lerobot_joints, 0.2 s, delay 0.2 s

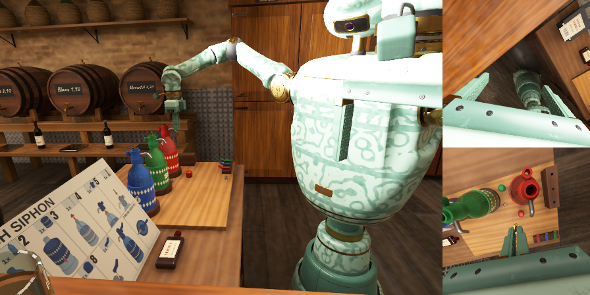R joints 5 120 -26 91 -80 79 7, 341 -602 262, 0 0 -100, -67 -74 0, 5. L joints 134 48 -109 94 157 -122 85, 464 282 409, 0 0 -100, 0 -100 0, 110. Torso joints 367. Base. Camera 775 401 531, -52 -79 -33, -83 56 -4
{"right_j1.pos": 5.1, "right_j2.pos": 119.6, "right_j3.pos": -25.8, "right_j4.pos": 90.9, "right_j5.pos": -80.2, "right_j6.pos": 79.0, "right_j7.pos": 7.3, "right_grip.pos": 4, "left_j1.pos": 134.2, "left_j2.pos": 48.4, "left_j3.pos": -109.4, "left_j4.pos": 94.1, "left_j5.pos": 157.4, "left_j6.pos": -122.0, "left_j7.pos": 85.4, "left_grip.pos": 100, "t1.pos": 367.1, "forward.pos": 0.0, "left.pos": 0.0, "turn_left.pos": 0.0}

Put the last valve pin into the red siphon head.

{"right_j1.pos": -9.6, "right_j2.pos": 121.6, "right_j3.pos": -15.1, "right_j4.pos": 65.9, "right_j5.pos": -75.2, "right_j6.pos": 92.0, "right_j7.pos": 5.3, "right_grip.pos": 0, "left_j1.pos": 134.3, "left_j2.pos": 48.3, "left_j3.pos": -109.4, "left_j4.pos": 94.1, "left_j5.pos": 157.4, "left_j6.pos": -122.0, "left_j7.pos": 85.4, "left_grip.pos": 100, "t1.pos": 367.1, "forward.pos": 0.0, "left.pos": 0.0, "turn_left.pos": 0.0}
